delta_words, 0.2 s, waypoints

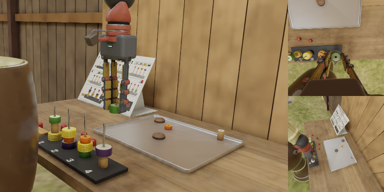R -63 184 746, 1 100 0, 72 0 -70, 35. Base. Camera 372, 1 21 98, 100 -5 0

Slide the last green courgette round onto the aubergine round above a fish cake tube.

R left 25 up 1 near 16 tipaway 0 close 10 B500500500
